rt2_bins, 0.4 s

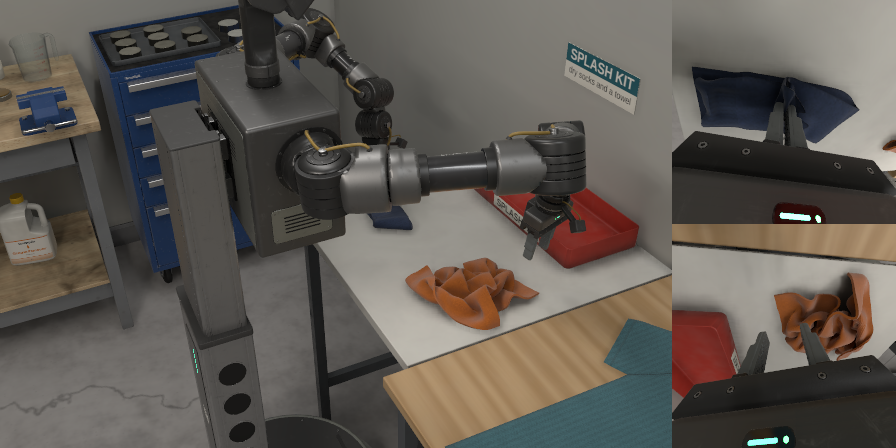R 564 -201 972, -5 16 -99, -95 -31 0, 44. L 420 279 871, 1 -21 -98, 3 -98 21, 4. Base. Camera -326 -1337 1990, 29 78 -56, 92 -38 -5

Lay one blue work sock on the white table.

0 128 128 128 128 128 128 152 128 128 128 128 128 128 152 128 128 128
